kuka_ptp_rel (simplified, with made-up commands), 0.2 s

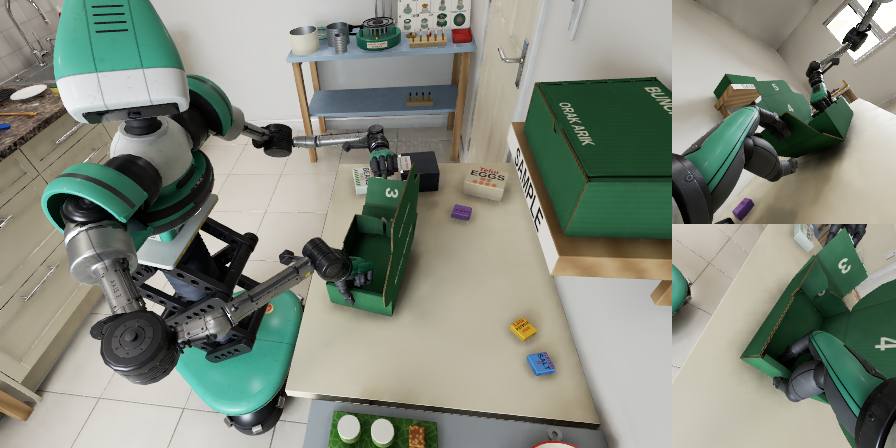R joints 80 49 -78 100 83 -59 -35, 531 -126 44, 14 -19 -97, 19 97 -16, 4, tips 15 32 124, 24 51 125, 9 52 123, -10 43 56, -22 42 51. L joints 36 37 -10 69 126 -81 -88, 556 224 93, 21 -77 -61, -14 59 -79, 35, tips 15 -22 125, 23 -72 125, 6 -71 125, -10 -40 66, -22 -39 59. Torso joints 191. Base. Camera 681 -637 784, -23 69 -69, 97 20 -11

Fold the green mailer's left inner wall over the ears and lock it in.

R: PTP_REL {A1 1.83, A2 -2.91, A3 -1.57, A4 -0.82, A5 -3.78, A6 -4.03, A7 4.30}
R: GRIP(0.0)
R: SET_index({index_x 0.5, index_y 1.3, index_z 0.7})
R: SET_middle({middle_x -0.1, middle_y -3.5, middle_z -2.5})
L: PTP_REL {A1 4.71, A2 -2.00, A3 -2.73, A4 -3.37, A5 -1.68, A6 -3.70, A7 -1.95}
L: GRIP(35.0)
